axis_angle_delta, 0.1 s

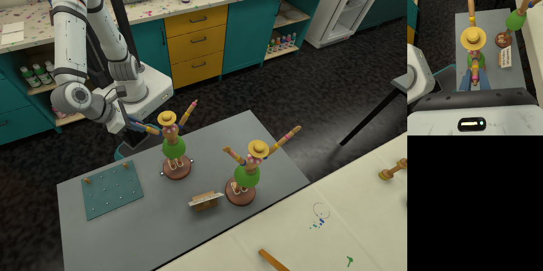R 419 -207 1111, 25 51 -82, 90 -43 1, 17. Base. Camera 843 -414 1662, -35 46 -82, 79 61 1

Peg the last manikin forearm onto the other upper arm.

position: 0.0 0.0 0.0; rotation: -0.99 0.15 -0.08 0.1; gripper: 3.3
base: 0.0 0.0 0.0
